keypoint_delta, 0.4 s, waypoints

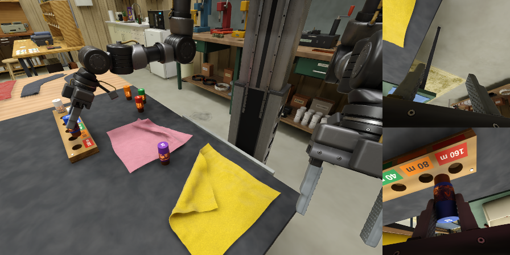R -385 291 457, -46 80 -38, 57 -6 -82, 29. L 191 243 125, -27 87 -42, 84 0 -54, 66. Base. Camera 1189, -1 57 82, 100 2 0

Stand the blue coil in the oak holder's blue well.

R434500567493499529471501528 L500500500500500500500500500
